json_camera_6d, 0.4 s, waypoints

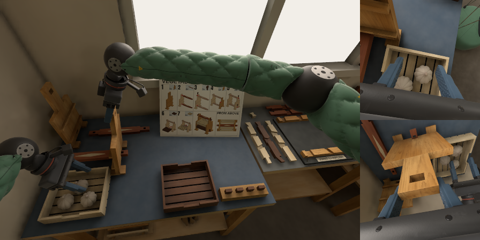R -251 -27 596, -41 68 60, 17 71 -68, 60. L -336 207 592, 47 57 68, 12 72 -68, 62. Camera 711, 2 -69 -72
{"right": {"position": [-0.251, -0.027, 0.596], "rotation": [0.893, 0.178, 0.413, 0.173, 0.711, -0.681], "gripper": 0.060}, "left": {"position": [-0.336, 0.207, 0.592], "rotation": [0.876, -0.403, -0.266, 0.124, 0.719, -0.684], "gripper": 0.062}}

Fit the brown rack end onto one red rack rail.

{"right": {"position": [-0.205, -0.053, 0.601], "rotation": [0.935, 0.132, 0.330, 0.142, 0.713, -0.687], "gripper": 0.049}, "left": {"position": [-0.307, 0.118, 0.687], "rotation": [0.873, -0.412, -0.263, 0.131, 0.715, -0.686], "gripper": 0.062}}
